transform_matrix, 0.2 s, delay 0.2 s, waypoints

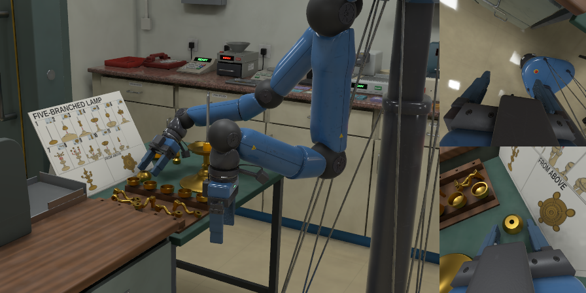R 675 -111 38, 36 65 -67, 87 -49 0, 59. L 277 419 106, 0 0 -100, 0 -100 0, 94. Base. Camera -34 1625 673, 25 -93 -28, -96 -26 2
right matrix: 0.325 0.874 0.361 0.675 0.583 -0.486 0.651 -0.111 0.744 -0.001 -0.668 0.038; gripper: 0.059
left matrix: 1.000 0.000 0.000 0.277 0.000 -1.000 0.000 0.419 0.000 0.000 -1.000 0.106; gripper: 0.094
base: 0.000 0.000 0.000

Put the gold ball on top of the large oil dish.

right matrix: 0.329 0.870 0.368 0.683 0.584 -0.493 0.645 -0.097 0.742 0.002 -0.670 0.022
left matrix: 1.000 0.000 0.000 0.277 0.000 -1.000 0.000 0.419 0.000 0.000 -1.000 0.107
